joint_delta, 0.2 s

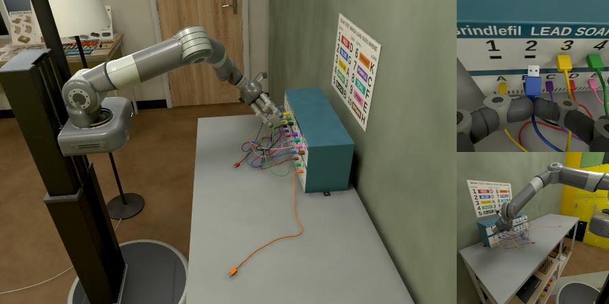R joints 5 68 56 96 82 -80 44, 737 276 154, 72 -16 -68, -16 -99 7, 0, tips 0 -11 159, 30 93 177, 0 9 162, -30 94 176. Torso joints 889. Base. Camera 477 -1133 893, 3 83 -55, 100 -7 -5

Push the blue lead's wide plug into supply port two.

R499508495487491509492500t500504497i500502499m500492496r500501500 B500500500
